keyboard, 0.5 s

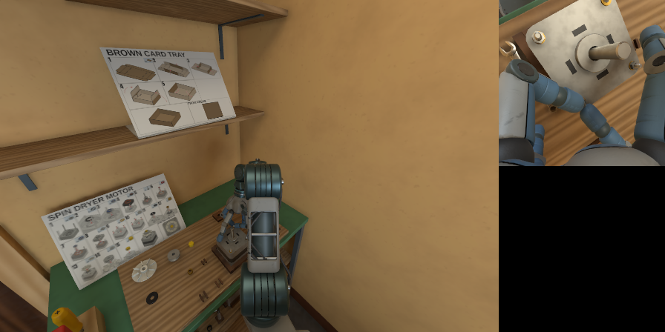R -71 630 534, -20 92 -34, -86 0 50, 2, tips 0 -10 127, 97 0 156, 0 11 128, -98 0 156. Base. Camera 728, 0 50 87, 100 0 0

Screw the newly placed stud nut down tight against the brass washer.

> a2 w2 e24 x2 middle 0 -2 -2
